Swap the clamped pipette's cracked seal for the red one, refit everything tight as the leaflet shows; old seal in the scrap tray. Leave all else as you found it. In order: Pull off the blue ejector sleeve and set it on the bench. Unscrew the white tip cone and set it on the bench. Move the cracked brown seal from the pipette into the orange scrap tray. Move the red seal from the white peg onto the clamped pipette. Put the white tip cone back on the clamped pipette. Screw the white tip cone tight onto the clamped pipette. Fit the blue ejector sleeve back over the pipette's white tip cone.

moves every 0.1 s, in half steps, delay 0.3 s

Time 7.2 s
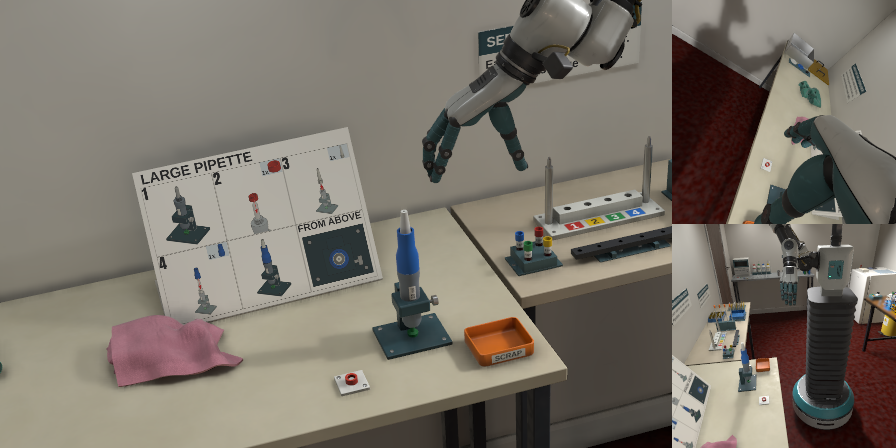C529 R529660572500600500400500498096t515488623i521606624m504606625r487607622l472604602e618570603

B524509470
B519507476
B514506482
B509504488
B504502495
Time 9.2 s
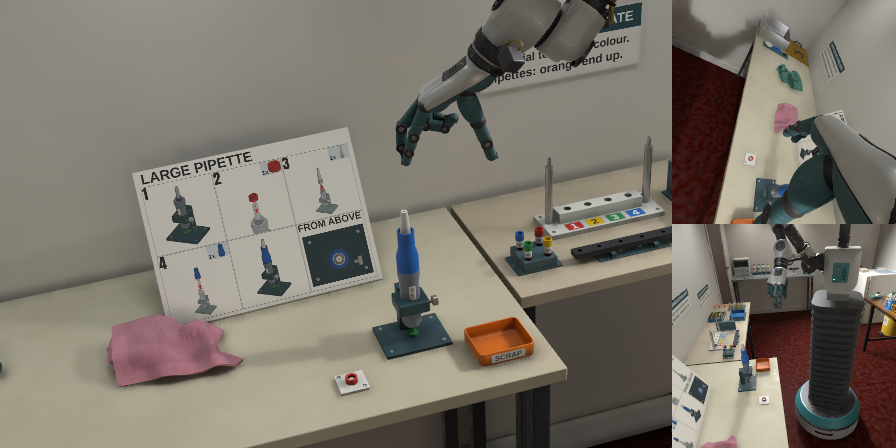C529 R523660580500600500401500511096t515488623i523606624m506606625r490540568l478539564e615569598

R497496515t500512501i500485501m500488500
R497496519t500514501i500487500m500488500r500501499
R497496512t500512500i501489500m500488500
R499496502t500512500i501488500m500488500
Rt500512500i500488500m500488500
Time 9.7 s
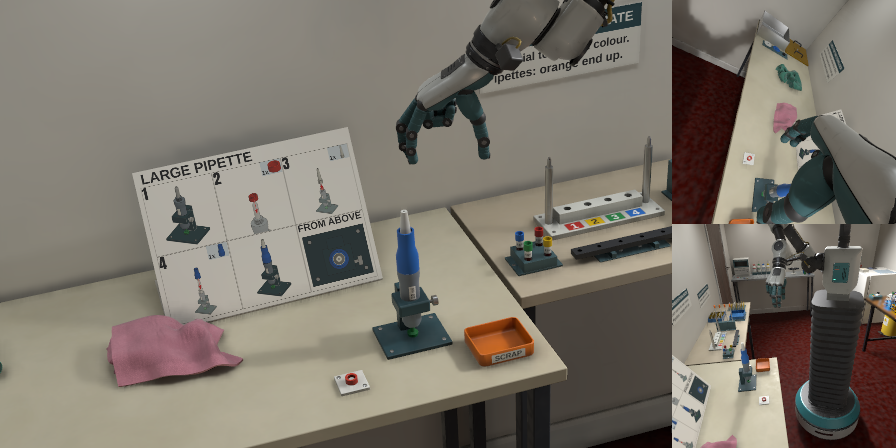C529 R523659583500600500401500511078t515500624i523591625m506595625r490540566l479539560e616571601

Rt500511500i500495500m501489500
Rt500503500i500496500m501495500
Rt500502500m500496500
R499496497t500501500
R499494494t500500499
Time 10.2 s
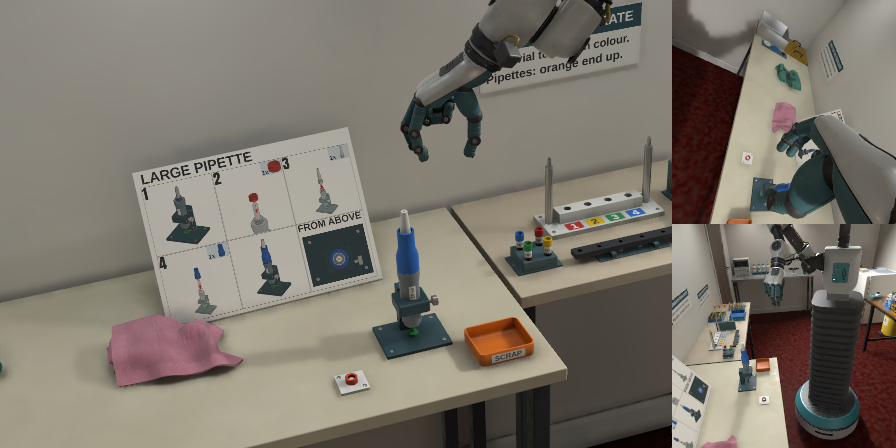C529 R523659584500600500401500511046t515516624i524577625m507577625r490540566l479539560e616571601

Rt500508499i499496499m500496499
Rt500501500i499500500m500499500
Ri500501500m500501500
hold
Rt500499500
R500496500
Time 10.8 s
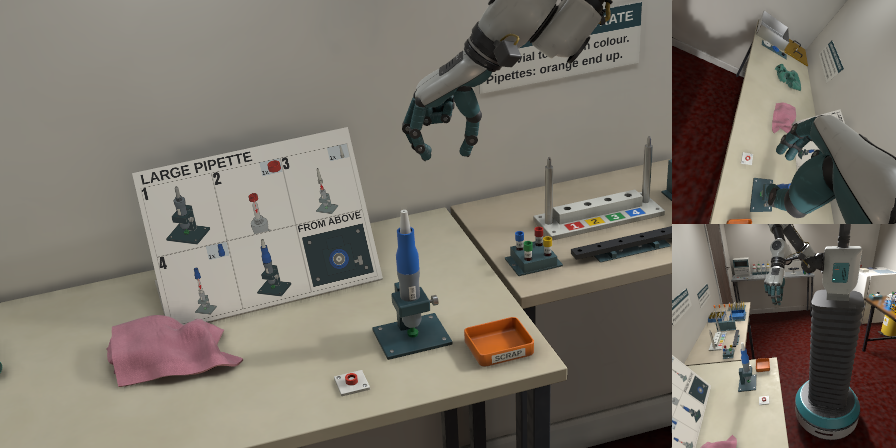C529 R522659583500600500401500511041t515519624i523575625m506574625r490540566l479539560e616570600

R498494503501500503500
R496494507
R496492509501498506500
R495490514503498507500
R495490518503498507500
R493490522502498508500
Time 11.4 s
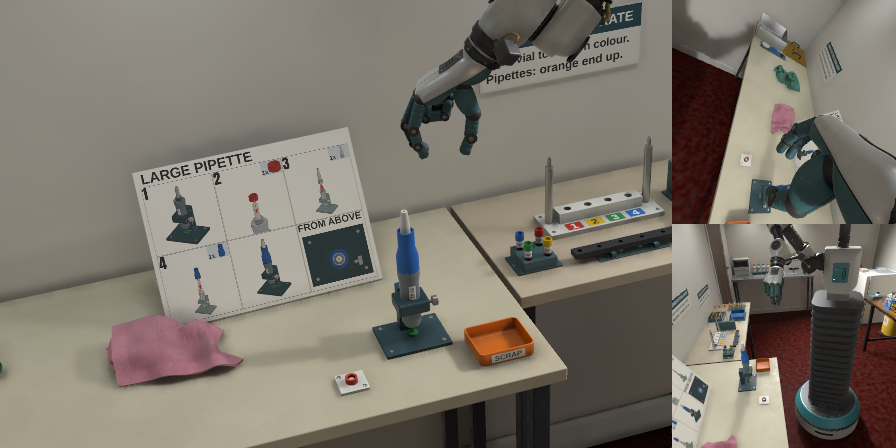C529 R522658585498600500401498511042t515518624i524575625m506576625r490540566l479539560e617573603

R491490523502498508500
R491488528503500509500
R490488532504500512500
R489490534504500512500
R490492537504500512500
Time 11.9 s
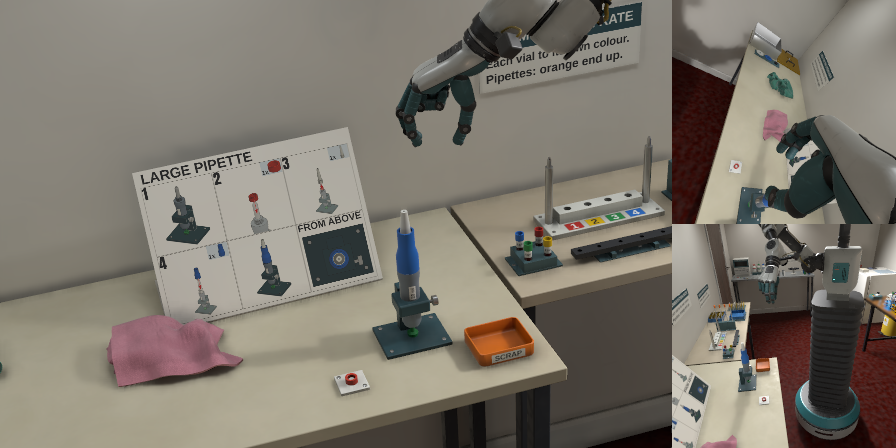C529 R520656591491600502401491509042t515518624i524575625m506576625r490540566l479539560e621581613

R490494539503502514500
R491496542504504515500
R492500543505506513500
R492502543505506513500
R492506543504506512500
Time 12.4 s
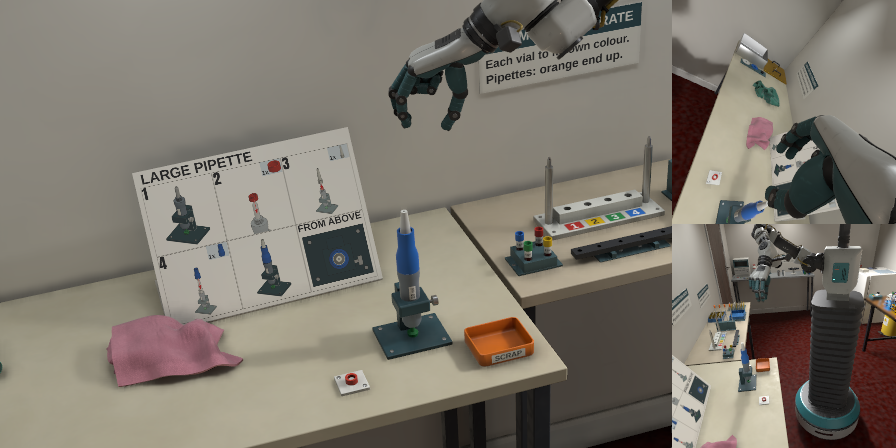C529 R517654602479598504403478509042t515518624i524575625m506576625r490540566l479539560e627600626

R493510546504508512500
R494514544504510512500
R495518543502512511500
R495522540502512508500
R495528535503512507500
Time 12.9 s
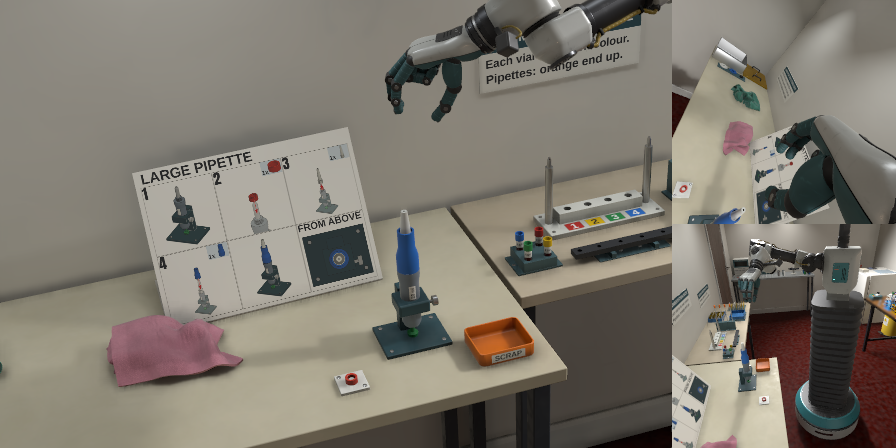C529 R515656615468594510407466514042t515518624i524575625m506576625r490540566l479539560e631625634

R499530530503514507500
R498534528501514506500e490608486
R497536522501514503500e491592482
R498538518499512502500e489586478
R497538512497512501500
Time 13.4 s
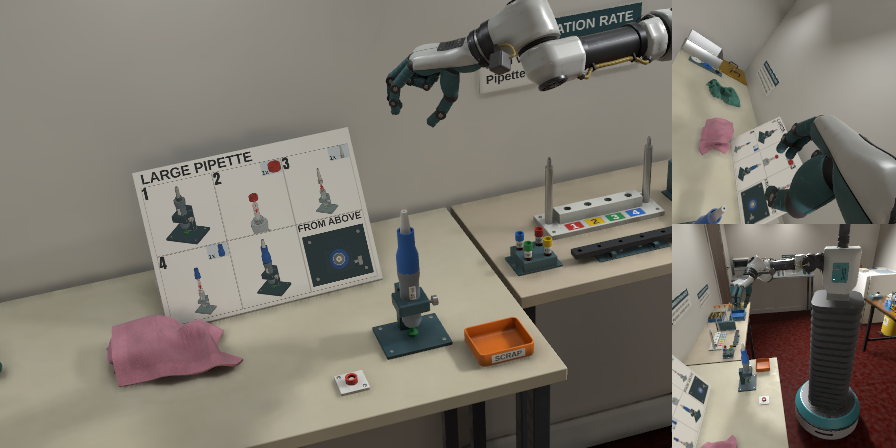C529 R514664626462591515412459525042t515518624i524575625m506576625r490540566l479539560e630653633

R499540509498512499500
R499536504498512499500
R499536502498510499500
R498534499497510498500
R499532494498508496500
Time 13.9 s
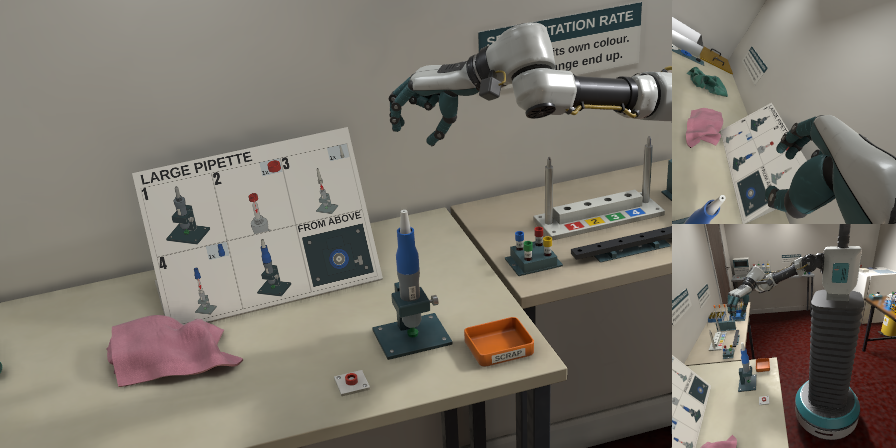C529 R514676631464591518416460536042t515518624i524575625m506576625r490540566l479539560e626674626

R498528492498508496500
R498524492497506498500
R498520492497506498500
R500516493
R500512493499502497500
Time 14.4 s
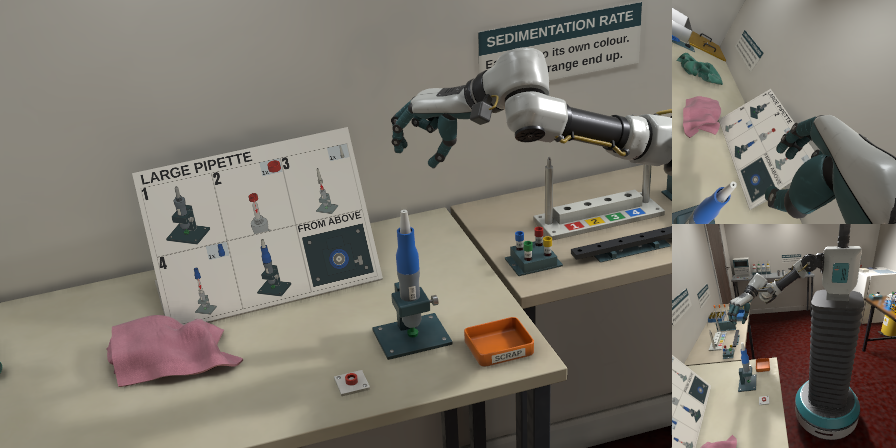C529 R514684631467593518418463543042t515518624i524575625m506576625r490540566l479539560e621688617

R500508493499502497500
hold
hold
hold
R486526495500502500500
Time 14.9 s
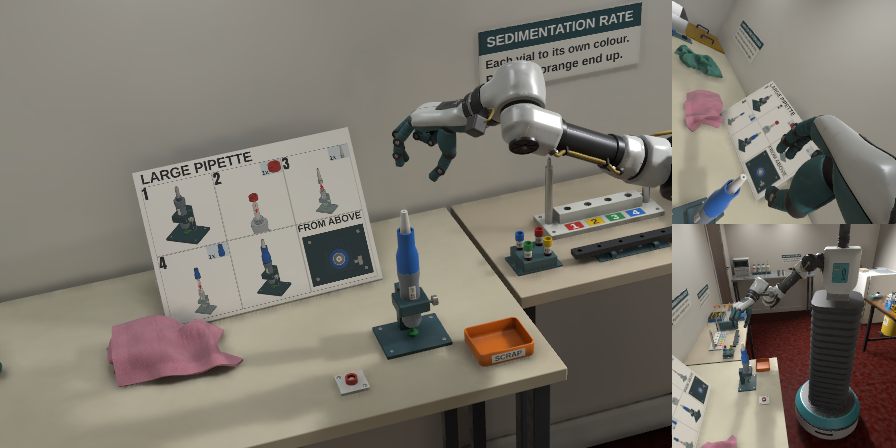C529 R514689630469594517418465546042t515518624i524575625m506576625r490540566l479539560e619692613

R471558490
R466574486500502500500
R471576490502504501500
R485576494
R495574497500504500500
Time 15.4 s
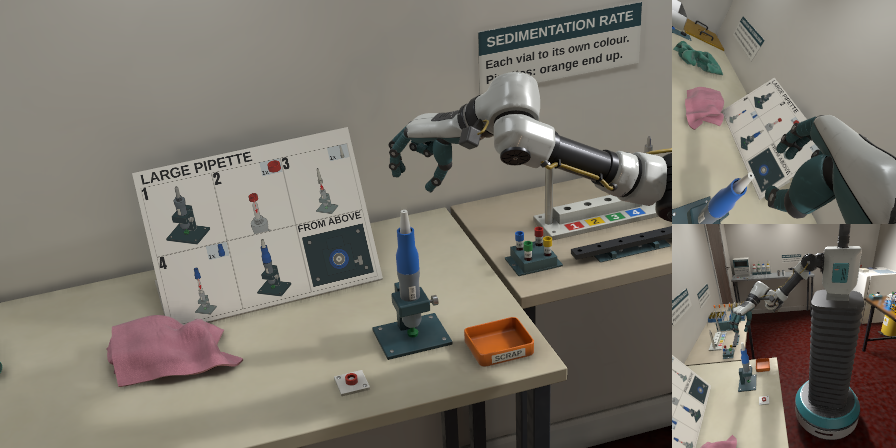C529 R511697629470594517419465547042t515518624i524575625m506576625r490540566l479539560e614701602

R501564498
R502552497t500506500i500495500m500494500
R502538497t500512500i500489500m500488500
R501524498t500511500i500488500m500488500
R499510497t500504500i500496500m500499500
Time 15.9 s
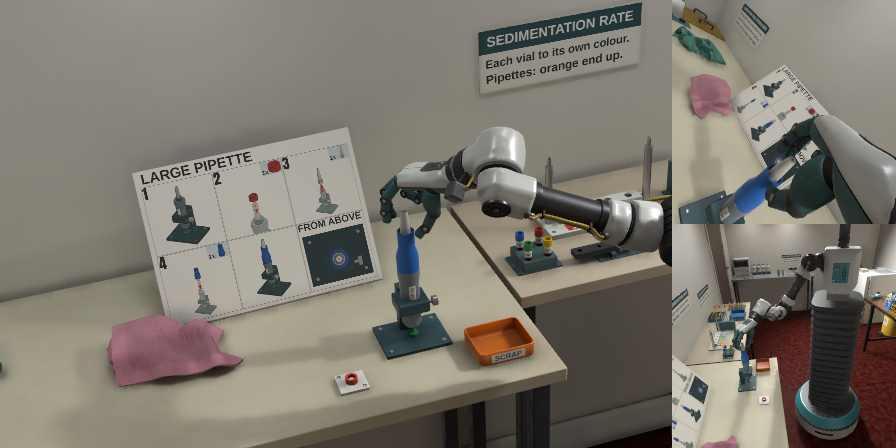C529 R508718628470594518420465549040t515519624i524574625m506574625r490540566l479539560e615708592

Rt501508498i499498499m500498498r500500499l500500499
Rt503523492i498491497m500490495r500500497l500500497
Rt504534485i498484494m499483492
Ri498483494r500500497l501500497
Rt504534485i497481493m499481492r500500497
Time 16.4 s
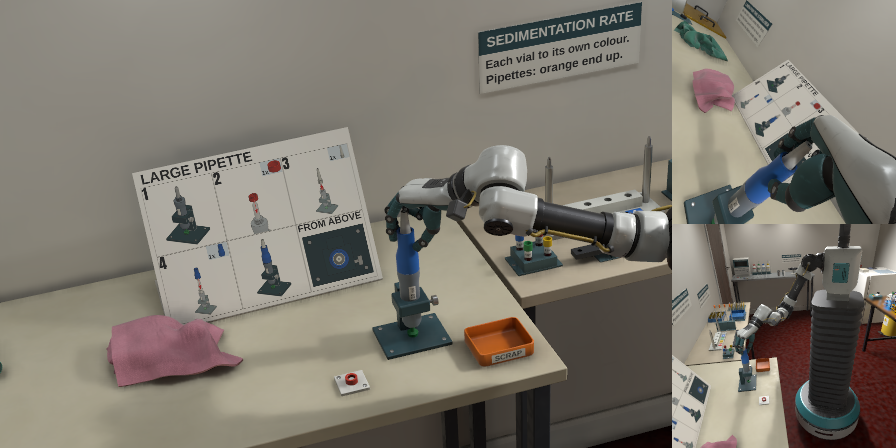C529 R508721628470594519420465549023t515528624i523566625m506567625r490540565l479539558e616709591

Rr500500497l501501498
Rr500500497l500500498
Rl500500498
Rr500501497l500500498
hold
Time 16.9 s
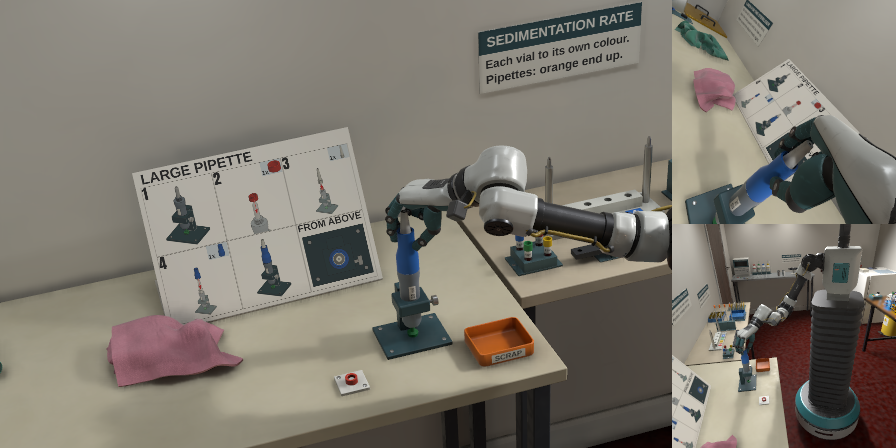C529 R508721628470594518420465549021t514530623i523566625m505566625r491540558l479540553e616709591

hold
R500494500r499501499l500501499
R500488500
R500482500
R501476498r500501499l500501499
R501472498
R502466497
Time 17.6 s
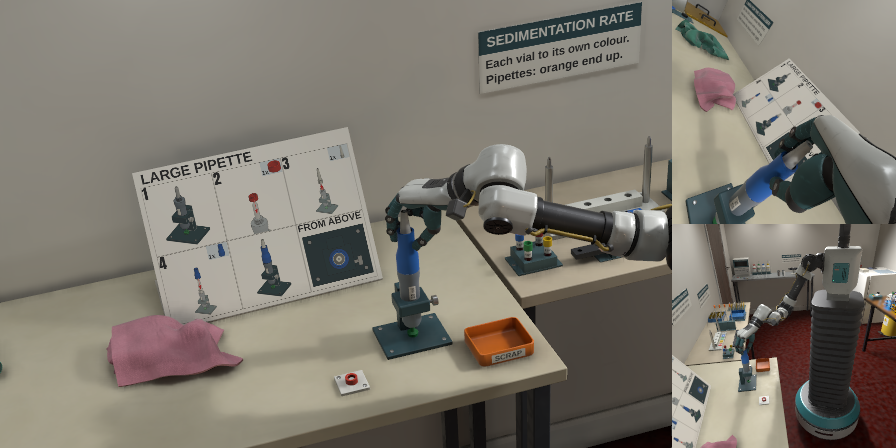C529 R508721628471594518420466549021t514529623i523565625m505565625r490542557l478541552e616709592

R502474497
R501480498
hold
R499494497
hold
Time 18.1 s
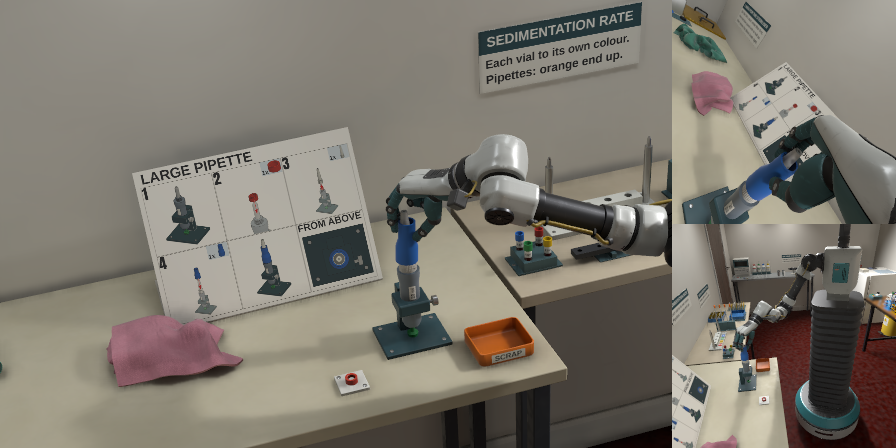C529 R508716628470594518420465549021t515529624i523565625m505565625r490542556l478542551e616708593

R499496497
R499492497
R499470497t503533486i498483494m501484493r500501500
R499444497501502503500t503532486
R501420498t503531487i499484495
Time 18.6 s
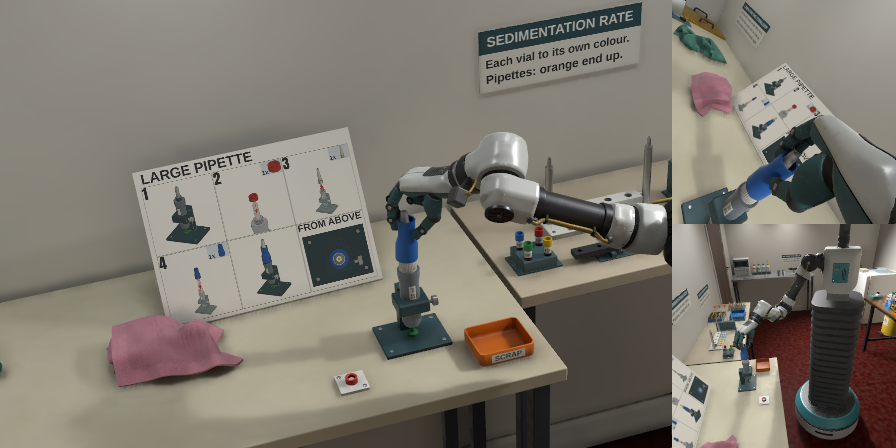C529 R508715628470594518420465549021t515529624i523565625m505565625r490542556l478542551e616708593

R501408498500502500500m499485494
R499406497
R501418496501502498500i497485495
R501430491t503530488
R500444483498502499500
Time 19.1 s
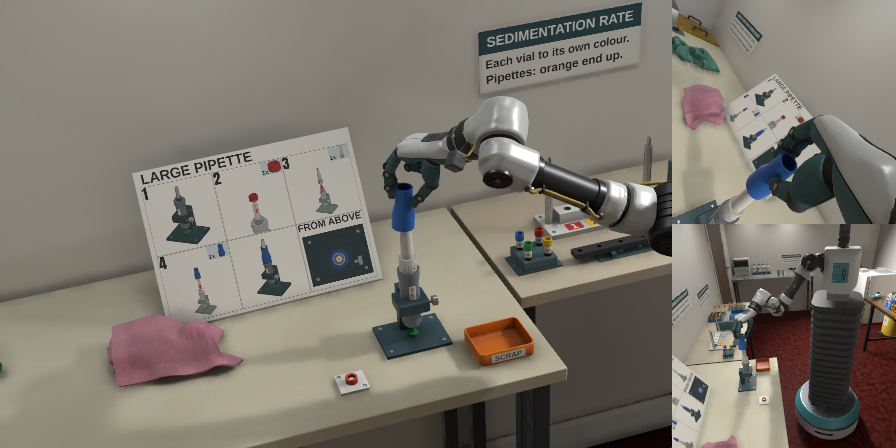C529 R508695628470593519421464550020t515529624i524564625m505565625r490543556l478542551e609703599

R502476465
R502508448499502497500
R501546438499502497500
R499572437498502496500
R502592443498502496500
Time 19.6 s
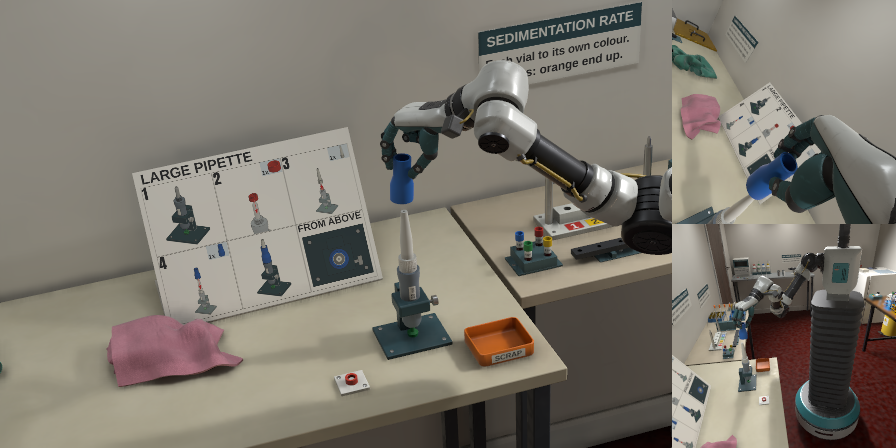C529 R508687620471594519422466552020t515529624i524565625m505565625r490543556l478542551e600703593

R502596451498502496500
R502598458498504496500
R503598463
R502600468498502499500
R502602472498502496500
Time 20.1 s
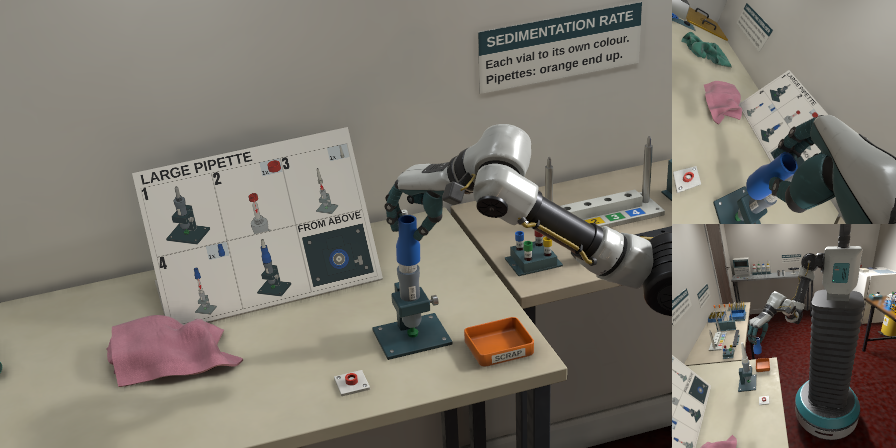C529 R508710608475595517422470555020t515529624i524564625m505565625r490543556l478542551e605714570

R500600478498502496500
R498594484497502498500
R501586488497502498500
R500572493
R502558494498502499500
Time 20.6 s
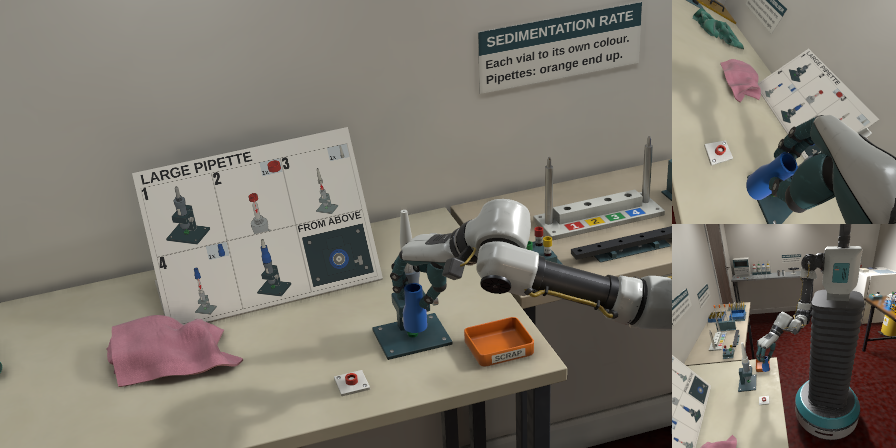C529 R509740601478596515422473557020t515529624i524564625m505565625r490543556l478542551e613718560

R501544496
R499524497
R501506498
hold
hold
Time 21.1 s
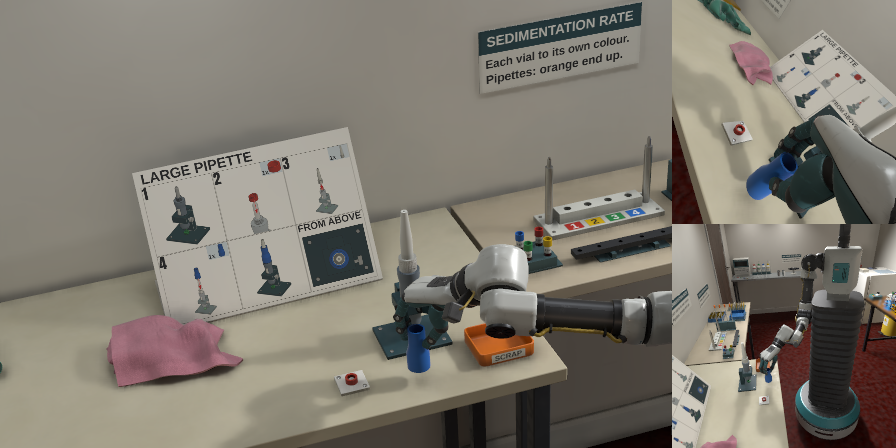C529 R509752600479597515423475558020t515529624i524564625m505565625r490543556l478542551e615719558

hold
hold
hold
R500496500
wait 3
R501512496503500499500
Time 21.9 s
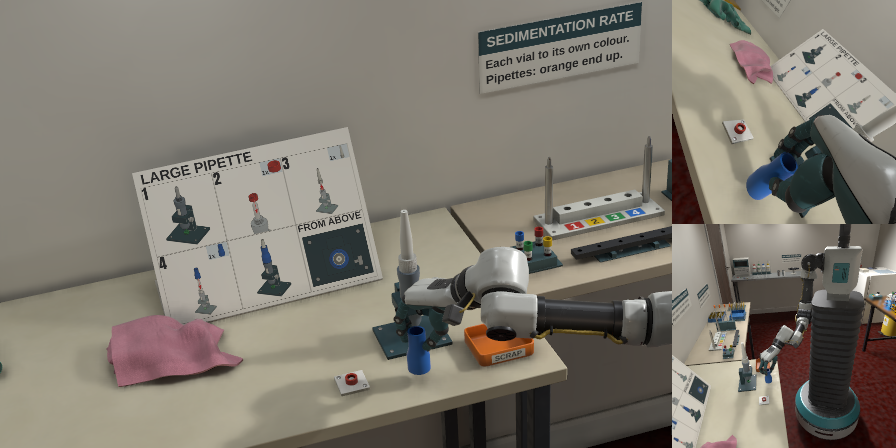C529 R509752601479597515423475558020t515529624i524564625m505565625r490543556l478542551e615719559

R500524493506500499500
R500526493
R501518496t501523492i498488496m501489496
R501508498t500508498i499496499m500496499
Rt500499500i500501500m500501500
Rt500498500i500503500m499503500
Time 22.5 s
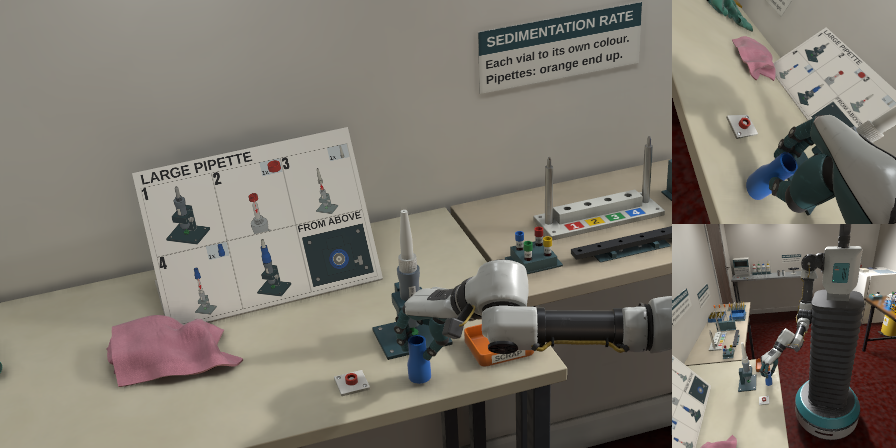C529 R509757600480596517422474557021t515529624i524564625m505565625r490543556l478542551e615719557

Rt500496500i500505500m500505500
Rt501490500i500511500m500510500r500498503l500498504
Rt501492500i500508500m501508500r500499503l500499503
Rt500496500i500504500m501504500r500498506l501498506
Rr500499504l501499504
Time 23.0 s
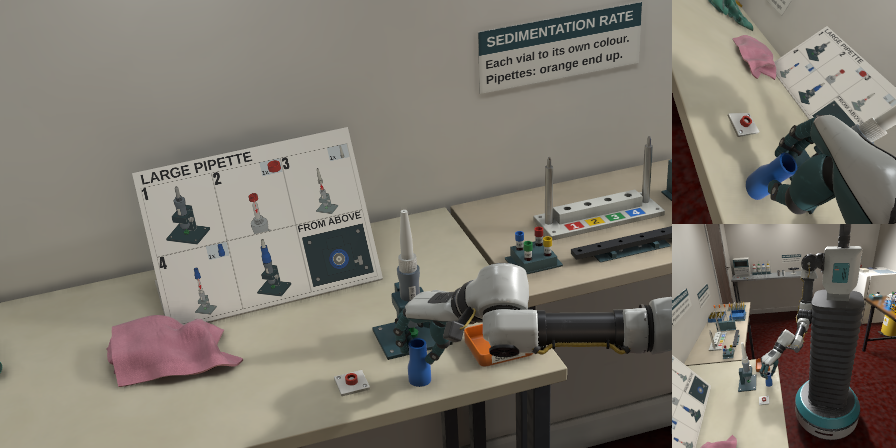C529 R509758600480596517422474557039t515520624i524574625m505573625r490542558l478540553e615719557

Rl500500503
Rr500500502l500500502
R501492498r500500502
R501468498r500500502
R501442498500502500500t500505500i500496500m500496500r500499502l501500501
R498424499499510497500
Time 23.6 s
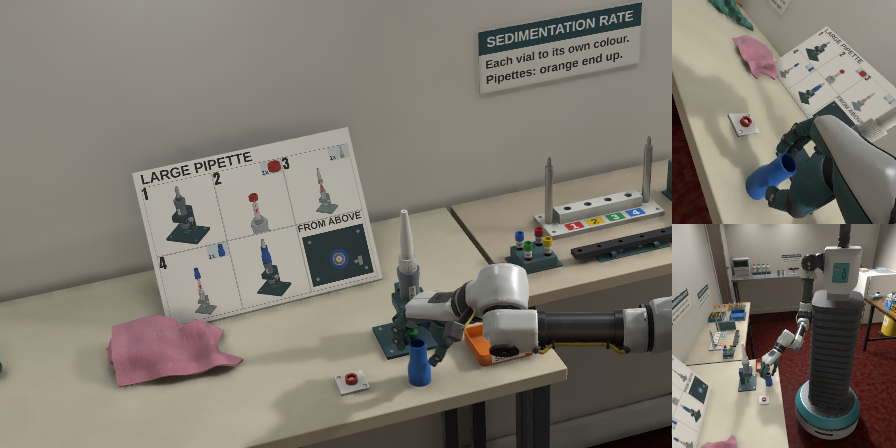C529 R509758600480596517422474557042t515518624i524575625m506575625r490541564l478539559e615719557

R497418501496522495500i500496500m500496500r500500501
R498420503495530494500t501507499m500497499
R497426505495534494500t500501500m500499500
R497428508495536494500t501509498i500496499m500496499r500500499l500500499
R498430511493536496500t500498501i500501501m500501501r499500500l499500500
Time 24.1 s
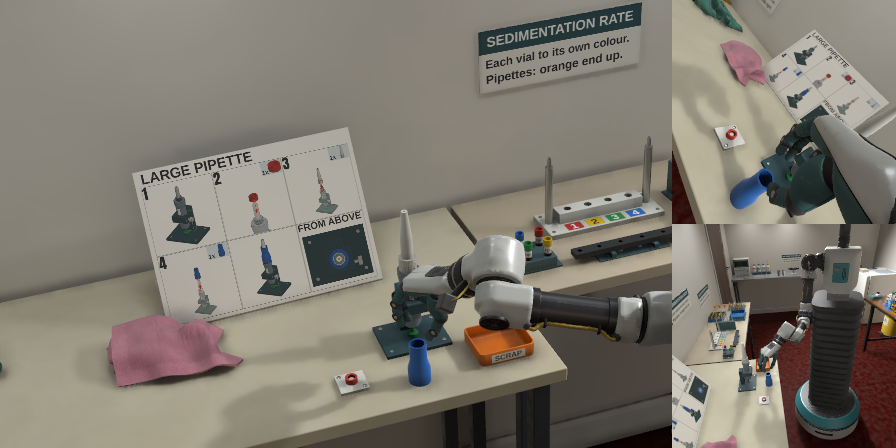C529 R509741601483597517429476566033t515523624i524571625m506571625r490540566l479539560e608717556

R497430515493536496500i500501501m500501501l500500501
R498430518495536497500r500500501l500500501
R498430521495534497500
R499434523493534496500t500499500
R498432528492536497500
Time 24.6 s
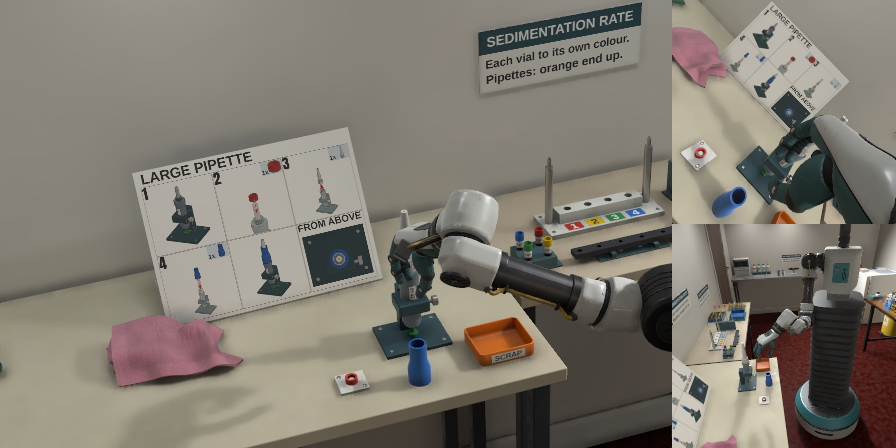C529 R508723604493599515454483587031t515525624i524571626m506570625r490540566l478539560e592711556

R499434530494536498500
R498436535494536498500
R500440539494534498500
R500446543493534500500
R499454548493534500500
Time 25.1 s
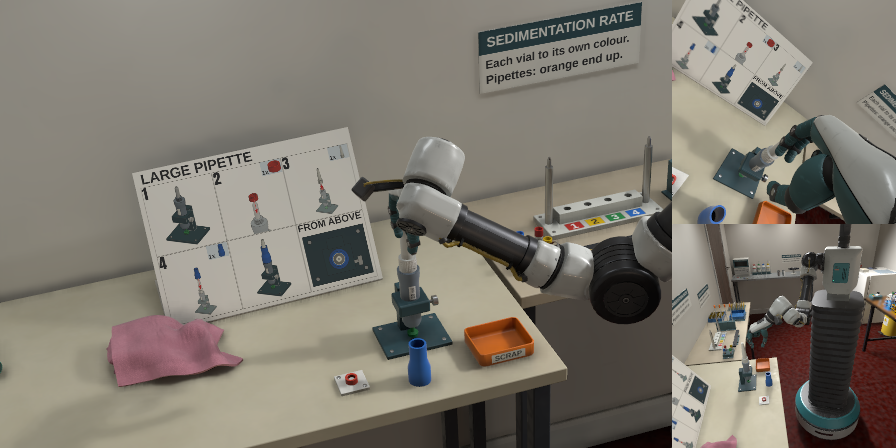C529 R508706611499599510484490598032t515524625i524571626m506570625r490540566l478539560e576700563

R498472549494532501500
R499494548494530501500
R501524534494530501500
R501546523496534502500
R502558508496534502500
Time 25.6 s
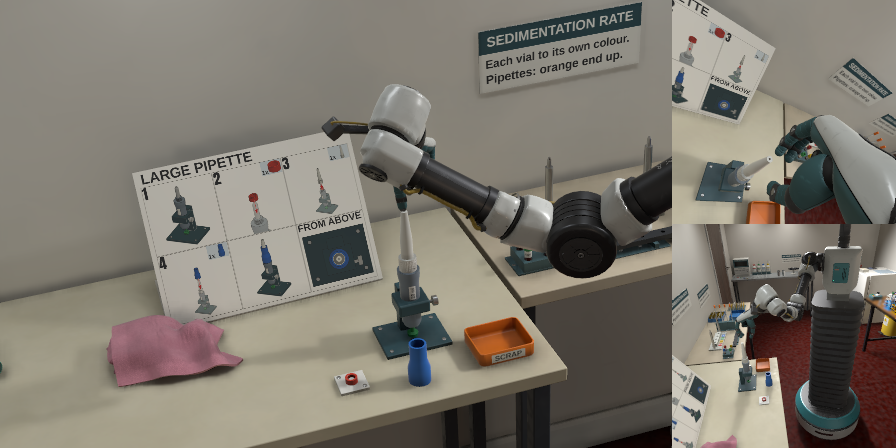C529 R507697625501600503518497598032t515524625i524571626m506570625r490540566l478539560e567688573

R502556501499534502500
R502546497502534501500
R502536497502532501500
R502528497500528500500
R502526497500524500500
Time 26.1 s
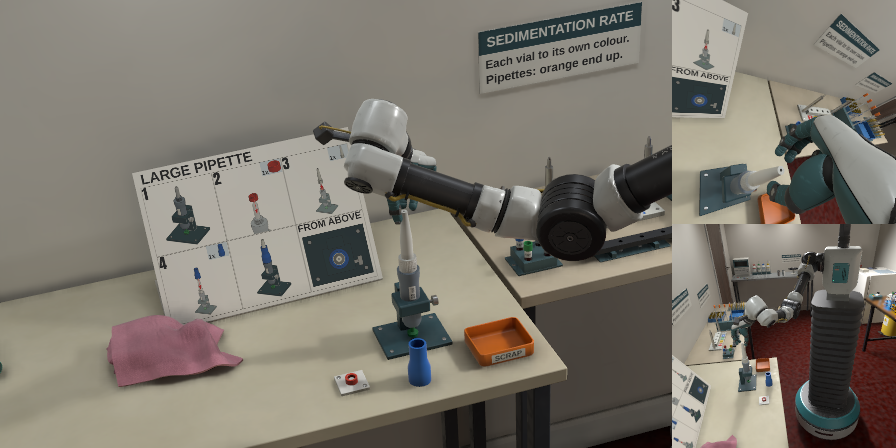C529 R507710629500600500545500589032t515524625i524571626m506570625r490540566l478539560e565685575

R502522497500518500500
R502522497500516500500
R501520498500510500500
R501516498500504500500
R502508497
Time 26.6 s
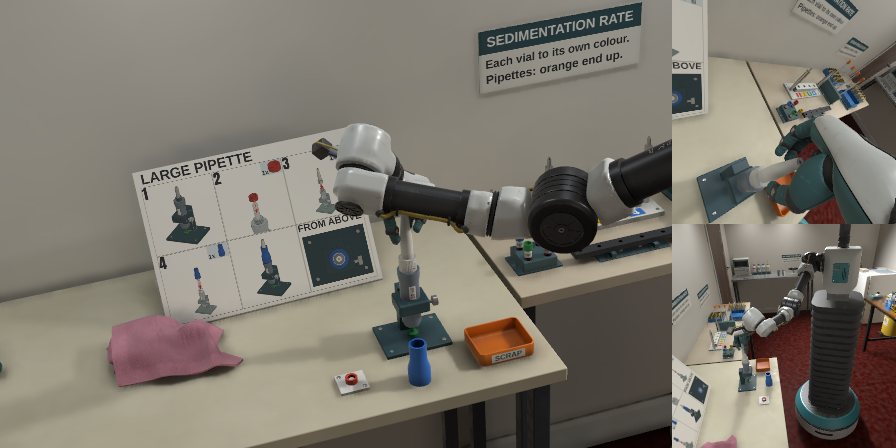C529 R507718629501600500564500577032t515524625i524571626m506570625r490540566l478539560e562681574

hold
hold
hold
hold
hold
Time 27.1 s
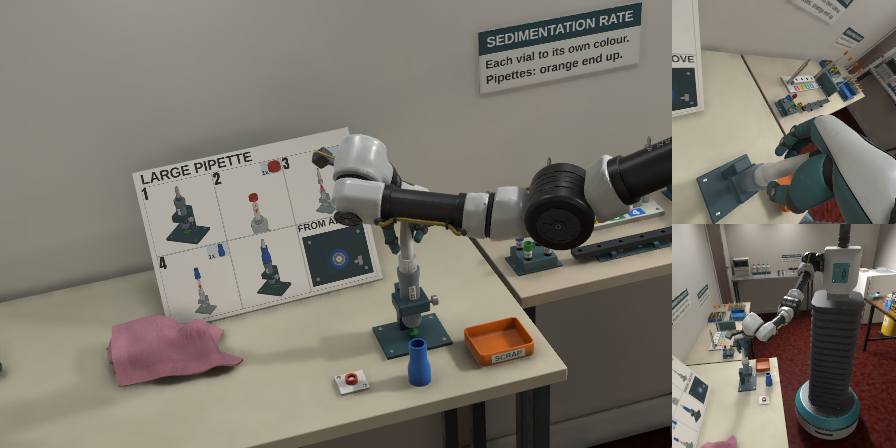C529 R507722629501600500566500575032t515524625i524571626m506570625r490540566l478539560e562681574

R504496498
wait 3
R504496498t500506500i500494500m500495500
R505496496
Rt500506500i500493500m500494500
R502494497501498503500t500505500i500494500m500494500
Rt500504500i500494500m500495500
R501496498500500500500t500501500m500494500
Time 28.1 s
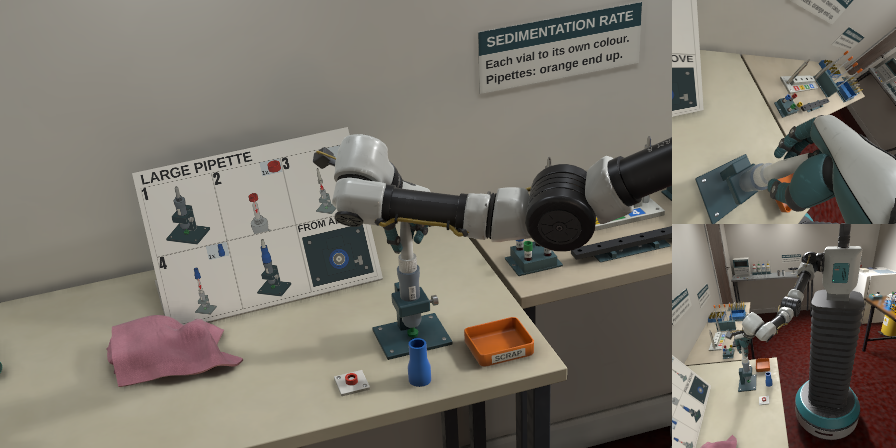C529 R507722629501600500566500575020t515529625i524564626m506565626r490540566l478539560e563682574

Rt500506498i499496498m500497498l501500499
R502496497500494500500t501517494i498492496m500494496r500500497l501500497
R502496497500464500500t503527490i498488495m500490494
R502496497500432500500t503527489i498487495m500488494r500500497l501500497
R504496498502412501500i498486495r500500497l501500497
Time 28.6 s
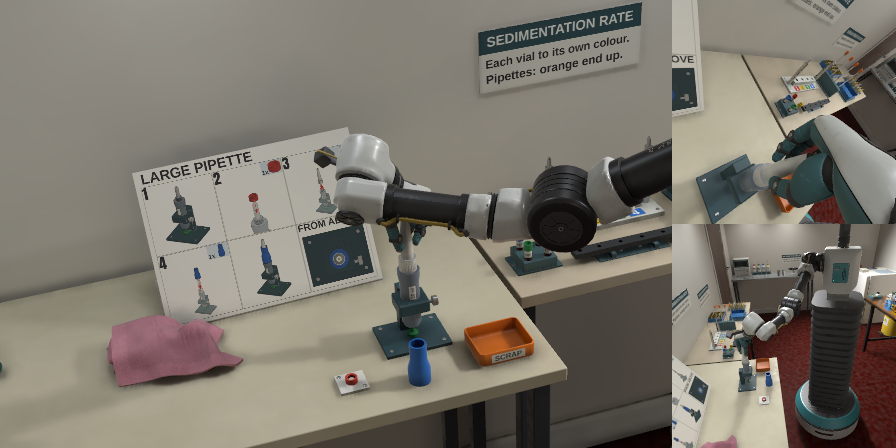C529 R507722629500600500566500575015t515531625i524560626m506561625r490540566l479539559e563682574

R503496499501398503500t500525490m499489495r500500497
R500496500500388500500r500500497l500500498
R500496500500386500500t496524490r500500497l500500498
R501496498500386500500
R501496498502386501500t499525490r500501498l500501498
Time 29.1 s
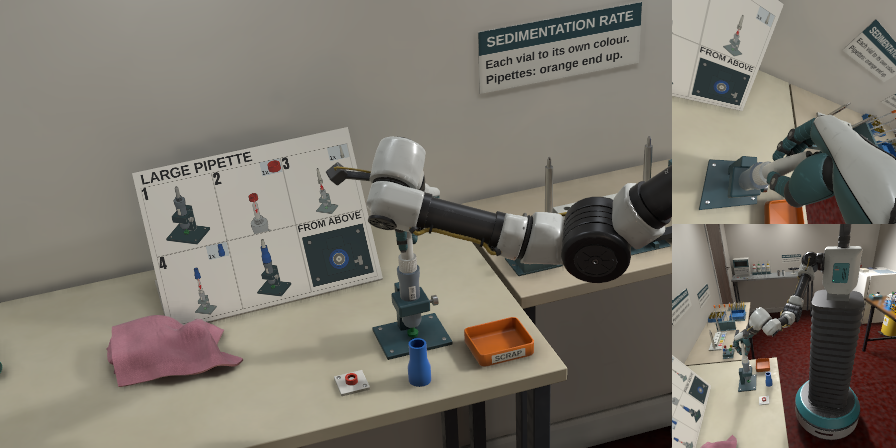C529 R508722628500600500489500599012t519533624i524561625m506559624r490540560l479539555e581700576

R503496499499386502500
R503496499499390502500
R501496498500392500500r499501499l500501499
R501496498500398500500
R501496498497402501500
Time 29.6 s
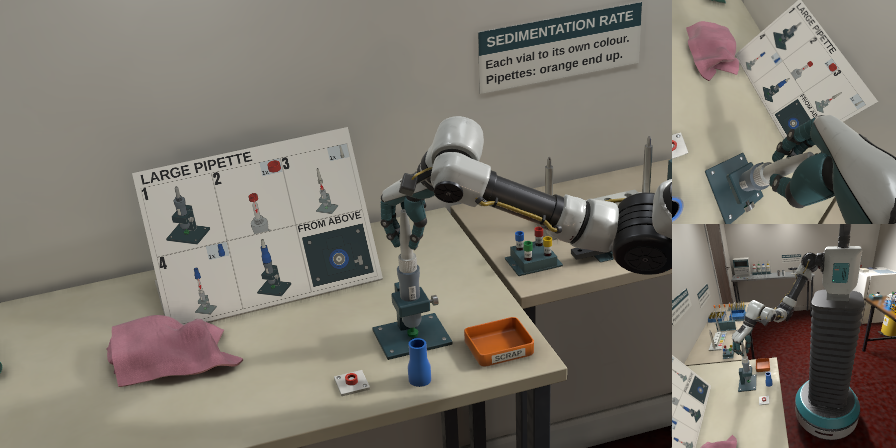C529 R508722629500600500409500541012t516533624i524560625m505560625r490541558l479540552e601701597

R503496499497404501500r500501499l500501499
R503496499498404499500
R501498498500410500500
R501498498500416500500
R501496498500422500500t501523491i497488496m500490496r500501500
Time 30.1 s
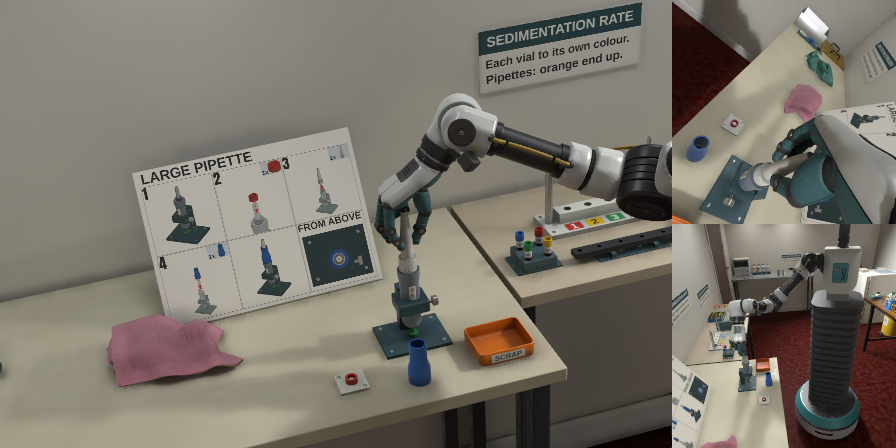C529 R508722629500600500408500461012t515533624i524560625m505560625r490542556l478542551e598689608

R501496498500444500500t500510497i499495498m500495498
R502494497500474500500t500499500i500501500m500501500r500499500
R504496498501516498500t500497500i500502500m500503500r500499500
R503496499501554498500t500496500i500504500m500505500
R504496498500574500500t499495500i500506500m500506500r500499502l500499501
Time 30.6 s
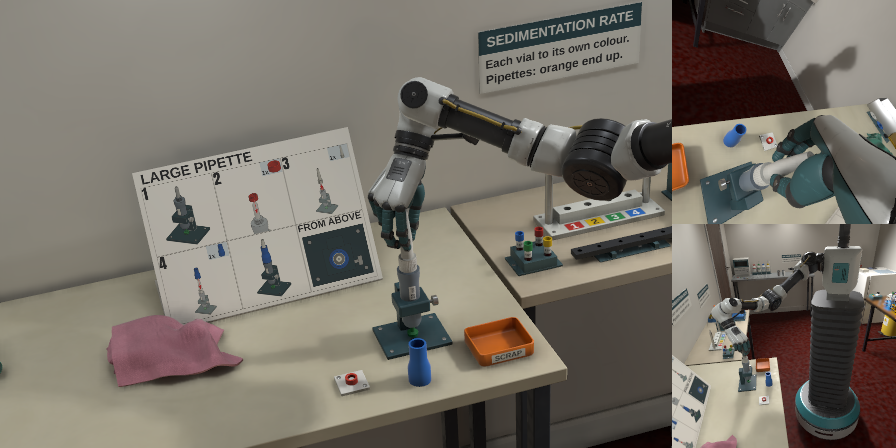C529 R507721629500600499450499413013t515532624i525560625m505560625r490543556l478542551e580678605

R505496496500584500500t500496500i499506500m501504500r500499506l501498505
R503496495500592500500t500498500i499503500r500499505l500498504
R501496496500596500500l500500504
R501498496500596500500i500499500r500500502l500499504
R501498496500598500500r500500502l501499504
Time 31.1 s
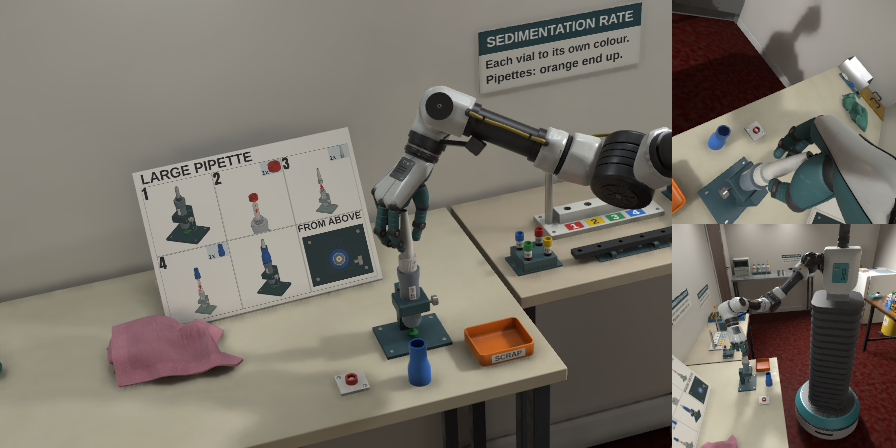C529 R508721629501600500412501453026t515526624i524568625m506567625r490540560l478540554e599690608

R501498496500600500500r500500502
R499498497500600500500r500500502
R499498497501602498500r500500502
R499498497501604498500r500500502
R501498496501602498500
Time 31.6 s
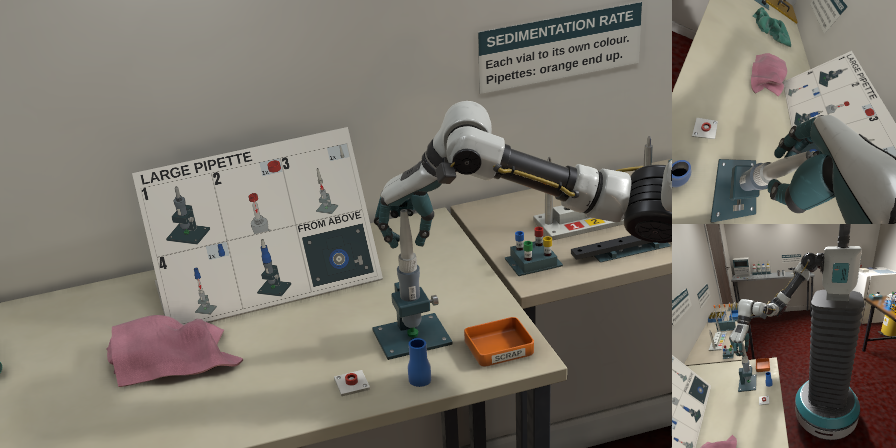C529 R508721629499600499413500548026t515526624i524567625m506567625r490540564l479539559e601702595

R501498496499600497500
R501498496501600496500
R499498497501602496500
R501496496499600497500t500504500i500495500m500496500
R502496497501598498500
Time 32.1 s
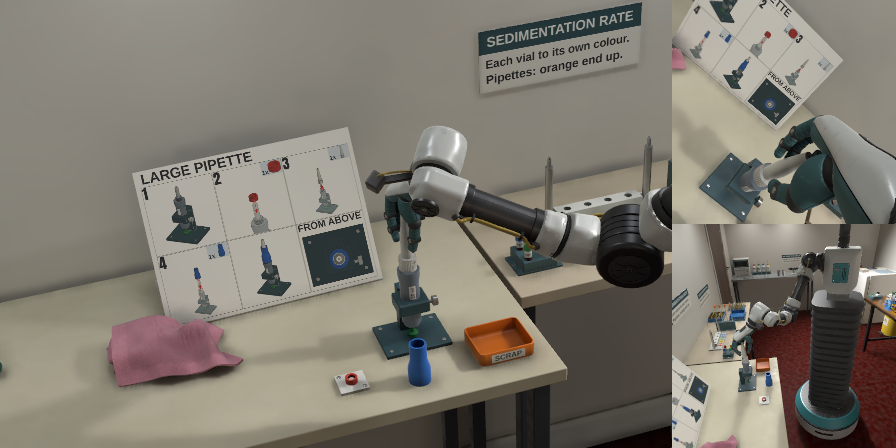C529 R507721629499600499478500598026t515526624i524567625m506567625r490540566l479539559e582701577

R502496497501592498500t500504500i500495500m500496500
R502494497500566500500t500504500i500495500m500496500
R504494498500530500500t500504500i500495500m500496500
Rt500499500i500498500m500499500
Rt501510497i499495498m500496498r500500499l500500499
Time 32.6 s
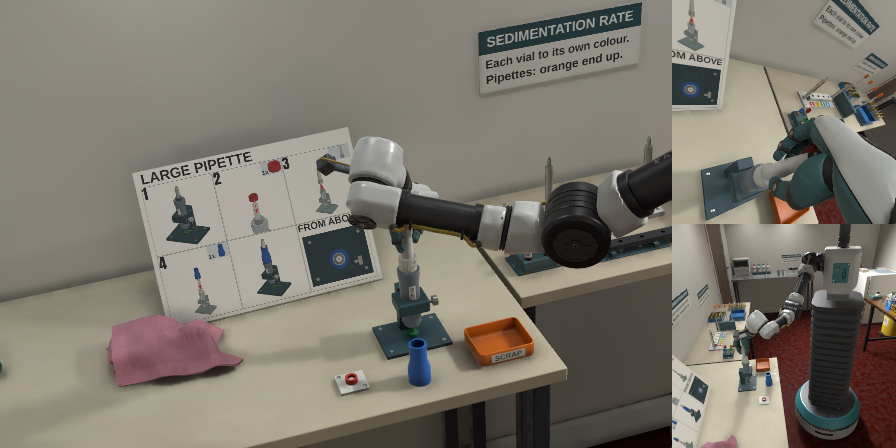C529 R507721628500600500560500580018t515530624i524562626m506563625r490540566l479539559e564683574

Rt502521493i498491496m499492496r500500497l500500498
R501496496500478500500t502522492i498490496m499491496l501500497
R502496497500444500500t502522492i498490496r500500497
R504496498500418500500i497488496m500490496r500500497l501501497
R504496498500402500500r500500497
